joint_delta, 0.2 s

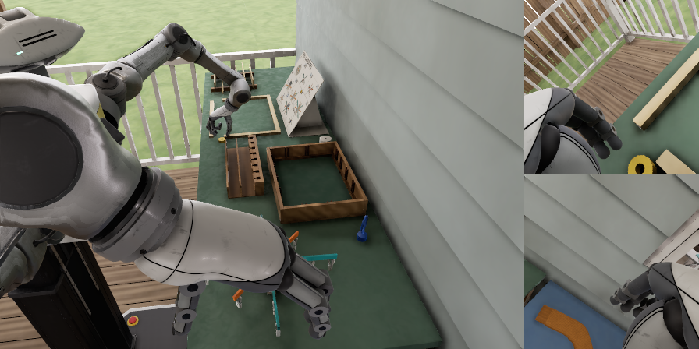R joints 6 97 43 112 99 -99 28, 443 -531 547, 0 0 -100, 100 0 0, 104, tips 9 -10 133, 25 112 135, 7 113 135, -11 113 131. L joints 72 86 -123 68 -72 78 -28, 375 689 56, 0 0 -100, 96 -26 0, 42, tips 14 -22 134, 26 -80 136, 7 -80 136, -11 -43 71. Torso joints 771. Base. Camera 451 -730 852, 6 80 -59, 99 -10 -4

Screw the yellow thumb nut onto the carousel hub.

L464481504464515477481502t500501500i500499500m500499500r500499500 B500500500
